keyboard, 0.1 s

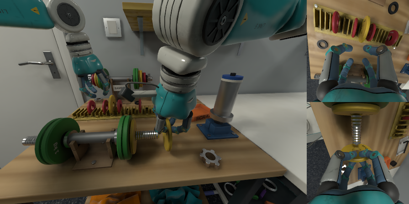R 38 160 214, -2 94 34, 65 -24 72, 11, tips 0 -12 121, 12 0 122, 0 12 122, -12 0 121. L -200 117 363, 7 97 22, 42 -23 88, 38, tips 0 26 123, 25 0 123, 0 -25 123, -25 0 123. Base. Head -14 24. Camera 252, 0 40 91, 100 0 0

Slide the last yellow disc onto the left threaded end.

R> x11 middle 0 0 -1 L> d3 w6 q10 l2
